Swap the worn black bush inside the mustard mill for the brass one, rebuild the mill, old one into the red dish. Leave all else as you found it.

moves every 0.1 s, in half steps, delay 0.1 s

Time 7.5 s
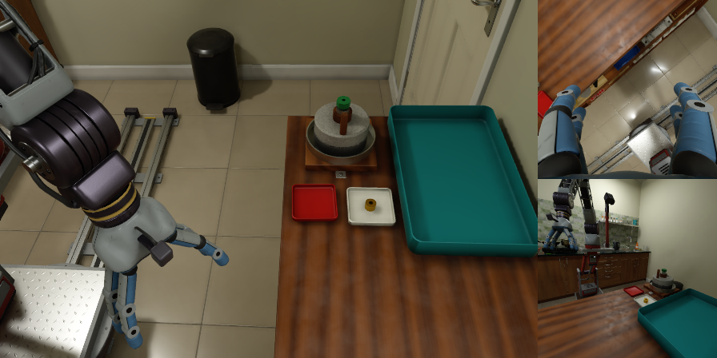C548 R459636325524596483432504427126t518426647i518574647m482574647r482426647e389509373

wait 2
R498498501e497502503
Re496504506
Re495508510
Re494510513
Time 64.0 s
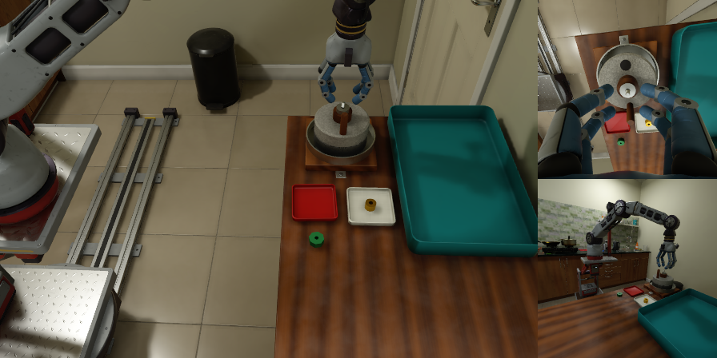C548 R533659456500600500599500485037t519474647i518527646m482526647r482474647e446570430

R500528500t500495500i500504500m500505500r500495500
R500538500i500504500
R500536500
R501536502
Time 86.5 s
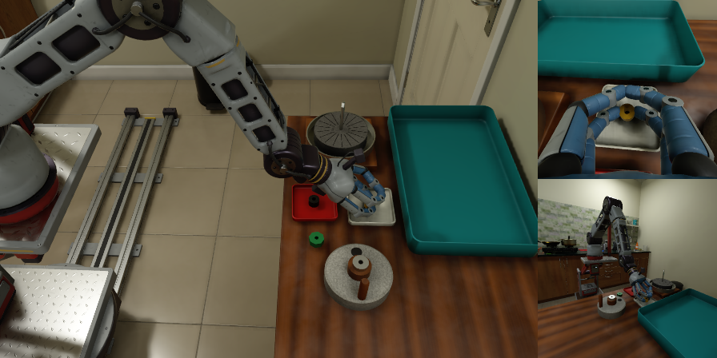C548 R546692407579562502502500400000t518493642i518503640m482515645r482483646e451571405

R496424519500498500500i500513506
R492416535500494500500r500503500
R489414549500492500500
R488414558500490500500m500497499r500504500
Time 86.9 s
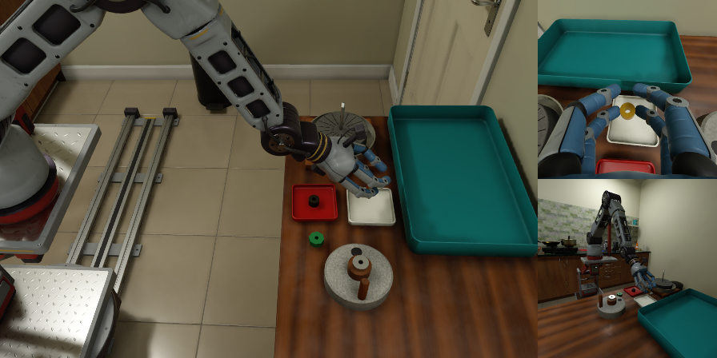C548 R545677411579562503504500400017t519483647i518516647m482518648r482482647e444560407

R485418568500488500500t500501500i500499500r500504499
R483424575500488500500m500496499
R481434584500488500500
R479448591500486500500m500495498r500504498
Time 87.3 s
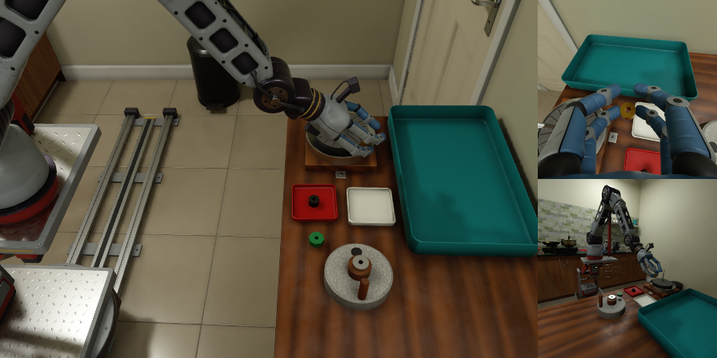C548 R542660425578562510512500401016t519484647i518516647m482518648r482483648e433549412

R477462597500484500500
R476480599501482502500m500494498r500505498
R478494589501484502500
R484508570500488500500
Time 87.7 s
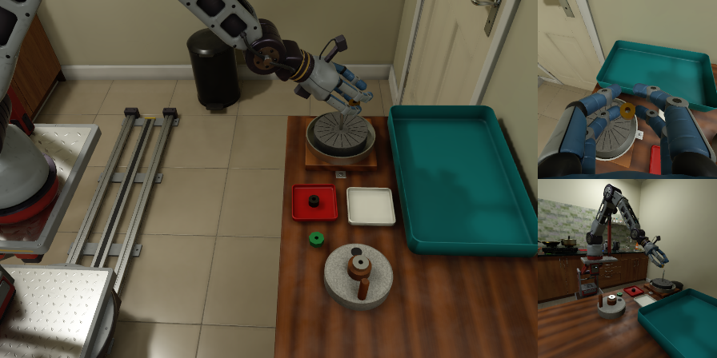C548 R537651445576562518523500403015t519484647i518516647m482518647r482482647e427544419

R488518547500492500500m500494498r500506498
R495526526
R499524509
R499512503m500493498r500507498
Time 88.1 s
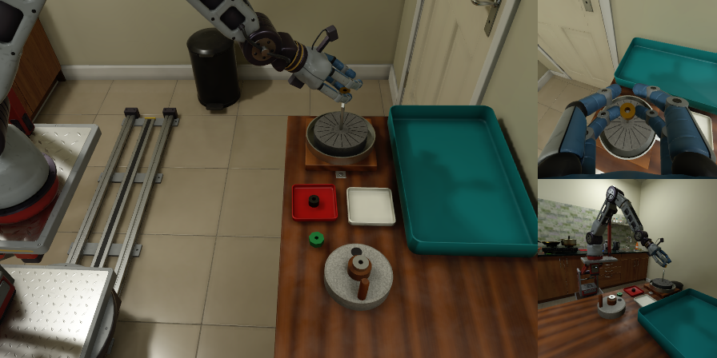C548 R534655456575562523529500404015t519484647i518516647m482517647r482483647e427546424

hold
hold
Rr500508497
hold
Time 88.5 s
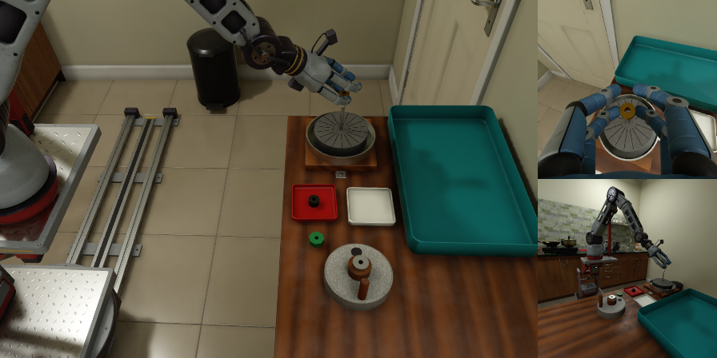C548 R534656457575562523529500404015t519484647i518516647m482517647r482483647e428546424

Rm500492497
hold
Rr500508497
hold
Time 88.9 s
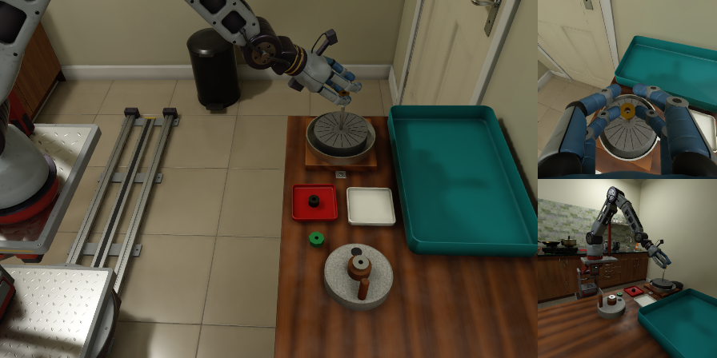C548 R534656457575562523529500404015t519484647i518516647m482517647r482483647e428546424

Rm500492497r500509497
R500504500
R502512499
R502518499m500491497
R500518500r500510497
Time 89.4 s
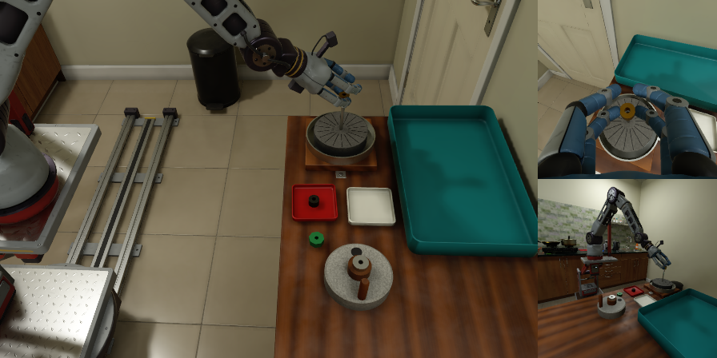C548 R534658457575562523529500404015t519484647i518516647m482517647r482483647e429547424

R500512500
hold
hold
Rm500490497r500510496
hold
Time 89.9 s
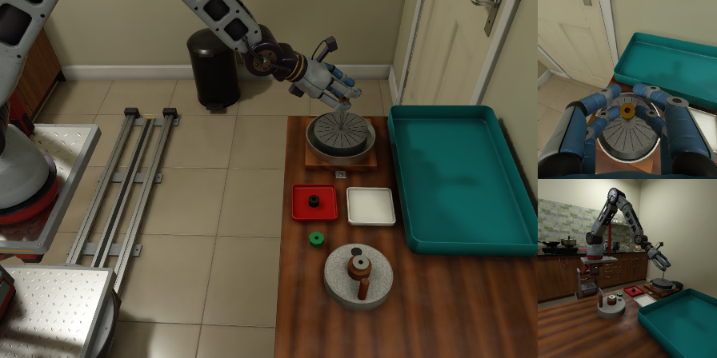C548 R534660457575562523529500404015t519484647i518516647m482517647r482483647e430549425

Rr500511496
hold
hold
R500508500m500489497
R500520500
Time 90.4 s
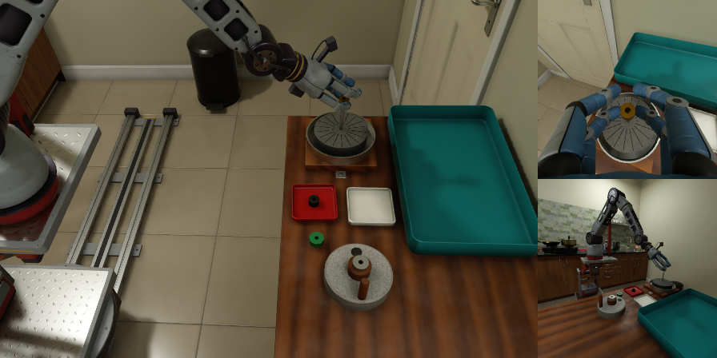C548 R534660457575562523529500404015t519484647i518516647m482517647r482483647e430549425

R500530500r500511496
R500536500
R498544501m500488496
R500552500
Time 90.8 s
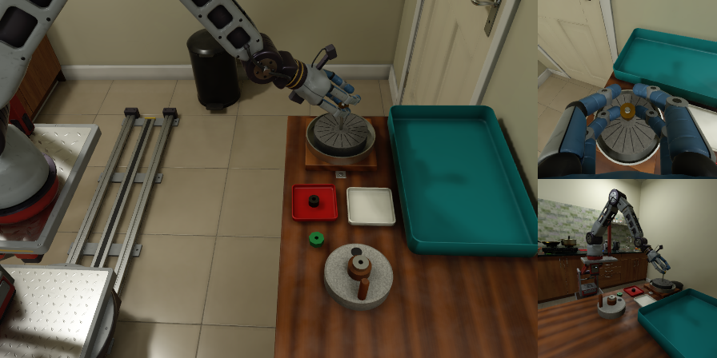C548 R534666457575562523529500404015t519484647i518516647m482517647r482483647e433552426

R500552500r500512496
R500548500
R497536499
R500522500m500488495
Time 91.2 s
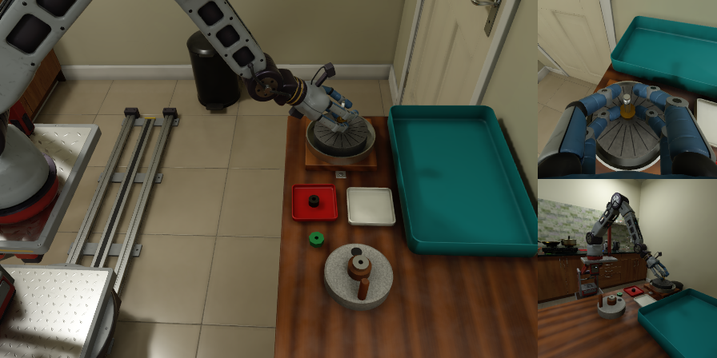C548 R534677457575562523529500404015t519484647i518516647m482517647r482483647e439558428

R500510500
Rm500487495
Rr500513496
hold
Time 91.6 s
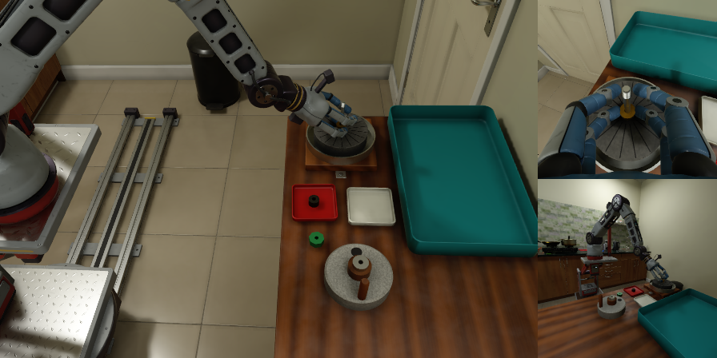C548 R534679457575562523529500404015t519484647i518516647m482517647r482483647e440560428

hold
hold
Rr500513495
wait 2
Rt500496500i500504500m500490496r500510496
Rt500493500i500507500m500495496r500506496
Rt500490500i500510500m500500496r500501496
Rm500501497r500499497
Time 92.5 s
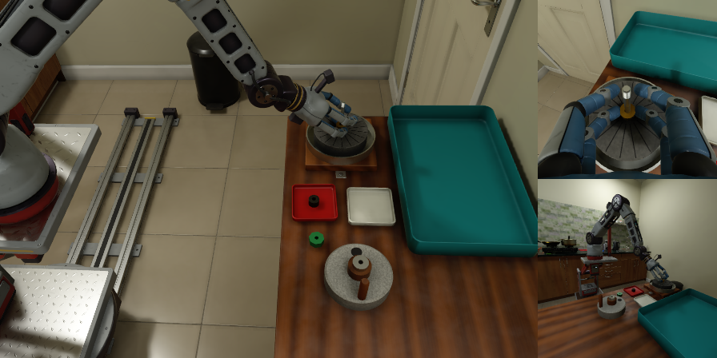C548 R534679457575562523529500404022t519481647i518519647m482517646r482483646e440560428

Rm500503498r500497498
Rm500504500r500496500
Rm500505501r500495501
Rm500506503r500494503
